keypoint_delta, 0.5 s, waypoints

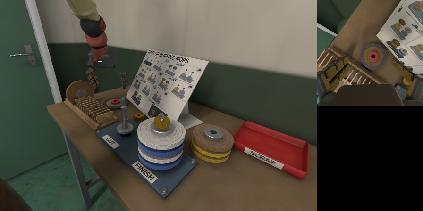R -226 244 684, 3 95 31, 99 1 -12, 132. Base. Camera 344, 2 44 90, 100 -4 0

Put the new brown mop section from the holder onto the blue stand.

R492484455459479474446481605 B500500500
